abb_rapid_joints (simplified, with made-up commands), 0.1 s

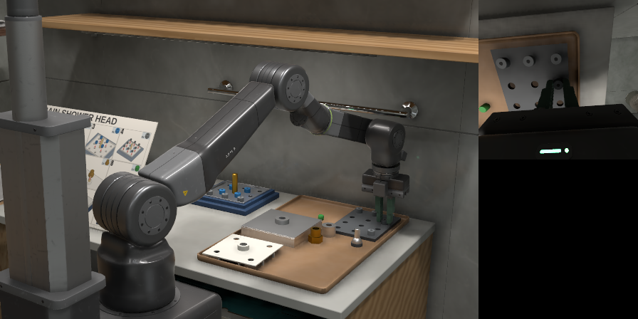R joints 12 72 35 2 66 -14, 780 -214 31, 12 0 -99, 2 -100 0, 16. Torso joints 476. Base. Camera -892 -849 677, 81 52 -27, 55 -84 1
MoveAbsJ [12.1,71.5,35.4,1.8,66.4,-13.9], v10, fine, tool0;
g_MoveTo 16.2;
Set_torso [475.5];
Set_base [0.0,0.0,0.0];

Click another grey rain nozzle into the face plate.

MoveAbsJ [12.1,70.9,35.5,1.8,66.9,-13.9], v30, fine, tool0;
g_MoveTo 0.2;
